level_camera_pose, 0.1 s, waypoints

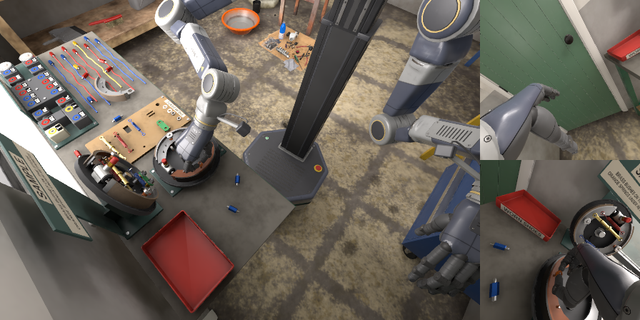R -104 575 297, 0 100 0, -70 0 -72, 1, tips 18 34 106, 18 57 108, 7 44 66, -10 41 59, -21 41 53. L 367 476 52, -17 96 -24, 56 29 77, 96, tips 15 12 123, 21 -106 124, 4 -106 125, -13 -107 122, -28 -104 102. Base. Camera 640, 2 88 48, 100 -2 0
R474644324500600500430500428001t500500500i500500500m500500500r500500500l500500500 L592619263483596476556529577096t500500500i500500500m500500500r500500500l500500500 B500500500

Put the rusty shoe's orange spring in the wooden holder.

R474641324500600500430500428000t499501499i501496498m500500501l501500499
